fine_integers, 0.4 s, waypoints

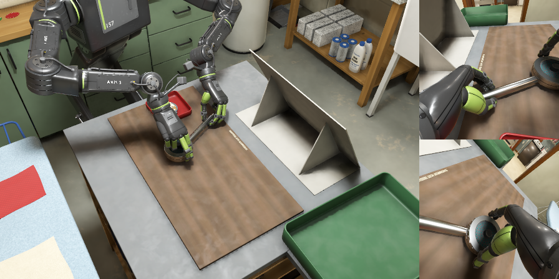R 576 -175 50, -1 -1 -100, 99 -14 0, 96, tips 15 -12 123, 24 105 125, 6 106 126, -10 41 65, -22 39 59. L 549 -8 28, 7 -50 -86, -99 -15 0, 17, tips 15 -32 124, 24 -63 125, 7 -64 125, -10 -43 56, -22 -42 51. Base. Camera 1243 -719 1001, -47 49 -73, 72 69 0
57610,-17524,4951,23619,20605,-228,9600,1520,-1205,12276,2385,10458,12472,581,10611,12561,-971,4061,6527,-2174,3945,5882,54905,-776,2769,20813,-17830,5602,1655,1524,-3185,12385,2399,-6266,12463,676,-6415,12502,-1023,-4278,5580,-2193,-4176,5070,0,0,0

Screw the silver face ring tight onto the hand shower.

57589,-17549,4780,15924,27037,-185,9600,1447,-1272,12339,2387,10550,12463,573,10599,12552,-971,4064,6596,-2168,3948,5968,54875,-806,2597,20801,-17859,5571,152,1694,-6091,11177,2129,-4523,11778,546,-5137,11995,-1033,-4291,5544,-2153,-4177,5077,-15,6,1
